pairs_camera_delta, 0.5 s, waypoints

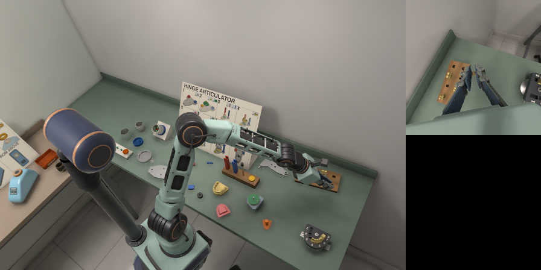R 493 193 1171, 74 44 51, 3 74 -67, 12. Base. Camera 1191, -18 -66 -73

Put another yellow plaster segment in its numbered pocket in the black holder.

position x=-29 y=+79 z=-85 rotation rx=-6.2 ry=-22.7 rz=-25.3 grip=-5 | base forward=+0 left=+0 turn_left=+0.0
